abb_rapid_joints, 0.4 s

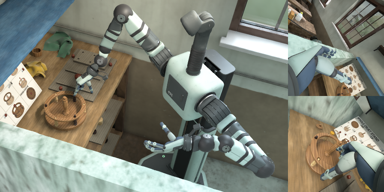R joints 151 28 -35 127 -28 18 -33, 436 -373 146, 12 15 -98, 98 -17 10, 59, tips 12 -10 103, 13 85 105, 5 37 63, -8 34 55. L joints 151 103 64 141 36 1 33, 421 216 446, 34 -93 10, -92 -31 25, 81, tips 13 10 103, 18 -89 104, 3 -89 105, -11 -90 102. Torso joints 757. Base. Camera 1026 869 1553, -44 -54 -72, -83 55 9
T_ROB_R: MoveAbsJ [150.6,28.2,-34.7,127.3,-27.5,18.1,-33.1], vmax, fine, tool0;
T_ROB_R: g_MoveTo 58.8;
T_ROB_R: Set_thumb [12.5,-10.3,103.3];
T_ROB_R: Set_index [13.3,85.4,105.1];
T_ROB_R: Set_middle [4.9,36.8,62.5];
T_ROB_R: Set_ring [-8.2,33.9,55.4];
T_ROB_L: MoveAbsJ [150.8,103.4,64.1,141.3,35.9,0.6,32.9], vmax, fine, tool0;
T_ROB_L: g_MoveTo 80.6;
T_ROB_L: Set_thumb [12.6,10.3,103.3];
T_ROB_L: Set_index [17.7,-89.0,104.3];
T_ROB_L: Set_middle [3.4,-89.5,105.3];
T_ROB_L: Set_ring [-10.6,-90.1,102.1];
Set_torso [757.0];
Set_base [0.0,0.0,0.0];

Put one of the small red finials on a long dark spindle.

T_ROB_R: MoveAbsJ [151.3,28.5,-36.2,125.2,-26.8,16.6,-30.7], vmax, fine, tool0;
T_ROB_R: g_MoveTo 47.4;
T_ROB_R: Set_thumb [12.5,-1.4,104.2];
T_ROB_R: Set_index [12.3,80.3,105.1];
T_ROB_R: Set_middle [4.8,36.7,62.0];
T_ROB_R: Set_ring [-8.2,33.9,55.5];
Set_base [-0.2,-0.1,0.0];
